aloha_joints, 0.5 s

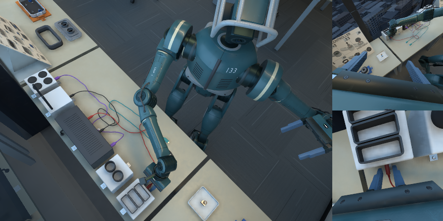R joints 67 0 -68 55 -141 84 69, 620 -22 49, 35 -12 -93, -33 -94 -1, 28. L joints -11 69 69 122 -59 95 -37, 306 359 403, 57 -60 -56, -82 -45 -36, 110. Torso joints 331. Base. Camera 760 -4 1038, -46 -11 -88, -45 88 12
[-0.185, 1.199, 1.197, 2.125, -1.025, 1.654, -0.647, 1.00, 1.164, 0.007, -1.195, 0.953, -2.462, 1.473, 1.208, 0.25, 0.331, 0.000, 0.000, 0.000]

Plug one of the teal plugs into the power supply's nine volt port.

[-0.185, 1.199, 1.197, 2.126, -1.025, 1.654, -0.647, 1.00, 1.181, 0.059, -1.188, 1.115, -2.425, 1.559, 1.187, 0.25, 0.331, 0.000, 0.000, 0.000]
